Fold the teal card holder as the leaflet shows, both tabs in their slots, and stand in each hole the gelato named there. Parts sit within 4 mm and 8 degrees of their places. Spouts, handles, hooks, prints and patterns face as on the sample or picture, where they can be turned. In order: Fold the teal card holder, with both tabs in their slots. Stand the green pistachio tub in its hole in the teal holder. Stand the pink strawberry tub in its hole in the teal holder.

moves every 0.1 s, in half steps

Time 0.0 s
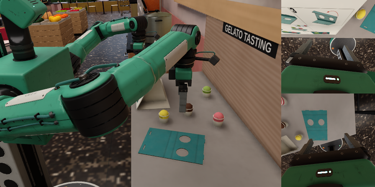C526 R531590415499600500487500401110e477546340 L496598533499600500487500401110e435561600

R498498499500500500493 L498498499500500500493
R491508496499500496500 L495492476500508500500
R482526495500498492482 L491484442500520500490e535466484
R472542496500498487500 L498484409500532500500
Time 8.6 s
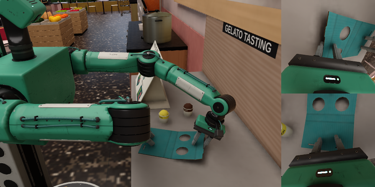C526 R507654446562579497495500400044e490574365 L553654434469595510410468528031e507578493

L495514504489500464500
L491516505489500464506
L485516506490500465500
L483512507490500467500
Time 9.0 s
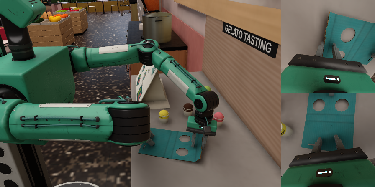C526 R507654446562578497495500400044e490574365 L553655434496600502405496530029e508570507

L483506507489500468505e494466545
L483502507489500468500
L486502508490500467490
L484504509491500469500
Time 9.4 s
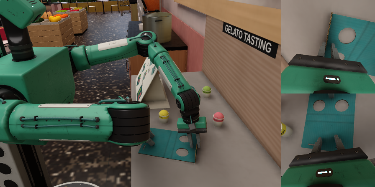C526 R507654446562578497495500400044e490574365 L551655435521597493407522529017e506563516

L486500508492500473509
L478498511497500490500
L472494510503500512518
L467498510507500525500e501498496
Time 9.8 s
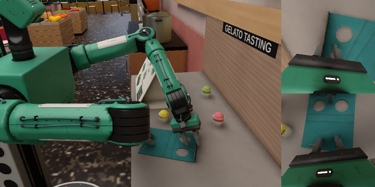C526 R507654447562578497495500400044e490574365 L549653436532594490410533528035e505559520

L467506510509500531505
L469510509511500532500
L471510508511500530500
L477510507508500527500
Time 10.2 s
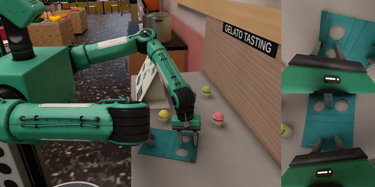C526 R507654447562579497495500400044e490574365 L544653438510599497405511529046e506561518

L483510505507500523500
L488508503
hold
hold
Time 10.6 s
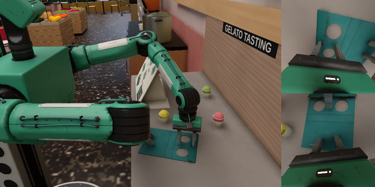C526 R507654447562578497495500400044e490574365 L542654438502600500404502529046e506563516

hold
L507498496503500510500
L521494492504500515500
L530502489507500523503
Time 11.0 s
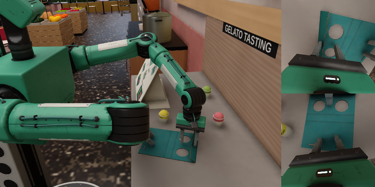C526 R507654447562578497495500400044e490574365 L545653437494600502405494529046e507565514

L528514490508500527500e506538442
L513514494507500523500e503528453
L496506501504500513500
L491502505
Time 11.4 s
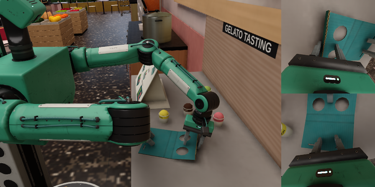C526 R507654446562578497495500400044e490574365 L547655437480598506406479529047e507570505

L492500502
L494492502
L494482502
L492470502
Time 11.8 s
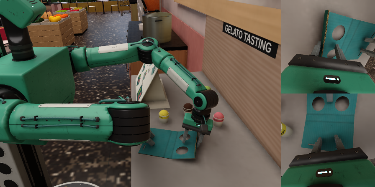C526 R507654446562578497495500400044e490574365 L546652437481598506406480529048e507569506

L488458503
L483450505e496466514
L475448507
L469452509
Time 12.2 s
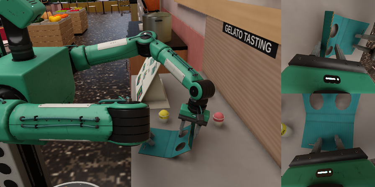C526 R507654446562578497495500400044e490574365 L542641438481598506406480529048e506562510

L464458511
L458468512
L458482512501500502503e493480525
L465514510e498498515
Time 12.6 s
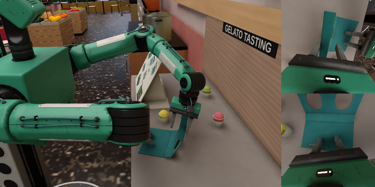C526 R507654446562578497495500400044e490574365 L533636441481598506406480529052e505556517

L473544508e503518510
L474560510e504526507
L472556510501500502504e503524510
L469536509e500514515
